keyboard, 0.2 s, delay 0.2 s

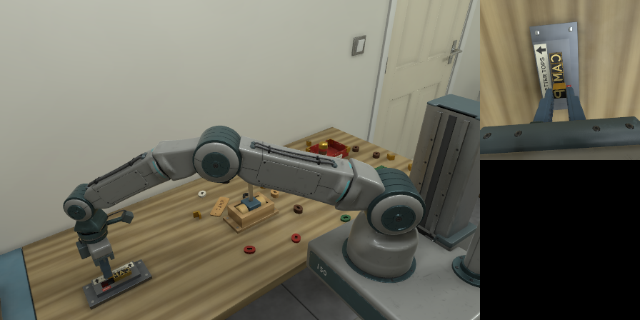R -383 700 651, 0 100 -1, 57 -1 -82, 19. Base. Camera 769, -2 50 87, 100 4 0

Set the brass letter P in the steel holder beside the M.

> x19
